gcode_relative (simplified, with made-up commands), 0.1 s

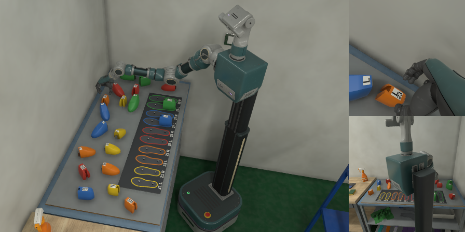R 466 -668 113, 0 1 -100, 68 -74 0, 51, tips 15 14 124, 23 79 126, 6 80 126, -10 40 66, -21 39 59. Base. Camera 1176 921 1519, -46 -57 -68, -81 58 7

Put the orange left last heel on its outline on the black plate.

G91 G1 X0.5 Y0.0 Z0.2 A0.0 B0.0 C0.0 S51.2
